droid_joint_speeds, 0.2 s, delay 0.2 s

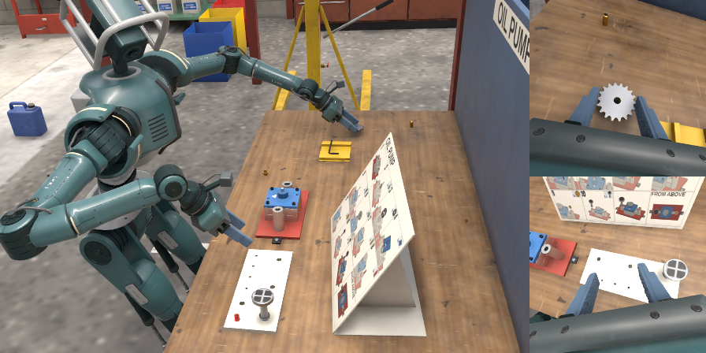R joints 125 101 -118 129 -95 59 5, 409 -350 1027, 58 27 -77, 43 -90 0, 58. L joints 72 66 -92 75 -111 21 24, 628 477 894, 77 -1 -64, -1 -100 0, 53. Torso joints 399. Base. Camera 679 -1291 1743, -19 84 -51, 98 17 -8

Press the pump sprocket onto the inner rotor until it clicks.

[0.00, 0.00, 0.01, 0.00, 0.00, 0.01, 0.00, 0.47, 0.23, 0.10, -0.09, 0.85, -0.78, 0.57, 1.00, 0.61, -0.002, 0.000, 0.000, 0.00]
